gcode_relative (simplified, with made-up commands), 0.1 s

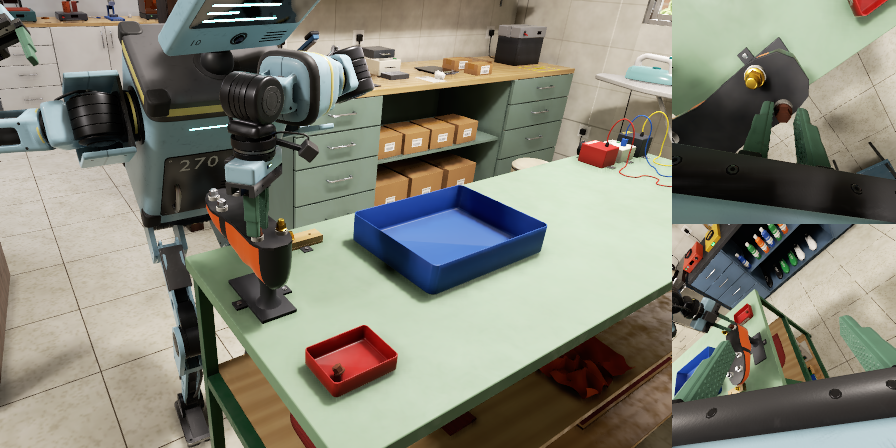R 202 -403 1181, 86 8 -51, -16 -90 -40, 110. L 542 -92 977, 1 0 -100, 67 -75 1, 23. Base. Camera 1220 -382 1354, -75 49 -45, 53 85 4

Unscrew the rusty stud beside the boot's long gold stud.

T2 G91 G1 X0.2 Y0.3 Z-0.4 A0.3 B-0.2 C-11.8 S22.7
